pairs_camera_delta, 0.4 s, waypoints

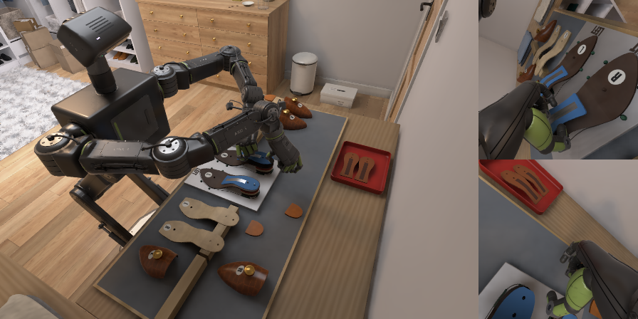R 142 25 949, -17 63 76, 87 46 -19, 37, tips 15 11 113, 15 83 114, 6 44 74, -10 40 66, -21 39 59. L 43 -10 1037, 31 80 52, 50 -60 62, 21, tips 17 -22 107, 17 -71 108, 6 -44 69, -10 -41 61, -21 -40 55. Base. Camera 775, -5 -72 -69

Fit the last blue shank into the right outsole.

R: position x=-1 y=+0 z=+0 grip=-1 thumb thumb_x=+0 thumb_y=+1 thumb_z=+0 middle middle_x=+0 middle_y=+0 middle_z=+0 ring ring_x=+0 ring_y=+0 ring_z=+0 little little_x=+0 little_y=+0 little_z=+0 | L: position x=+0 y=+4 z=+4 rotation rx=-1.5 ry=+0.6 rz=+0.2 grip=-14 thumb thumb_x=+0 thumb_y=-3 thumb_z=-1 index index_x=+0 index_y=+4 index_z=-1 middle middle_x=+0 middle_y=+0 middle_z=-1 ring ring_x=+0 ring_y=+1 ring_z=+0 little little_x=+1 little_y=+1 little_z=-1 | base forward=+0 left=+0 turn_left=+0.0
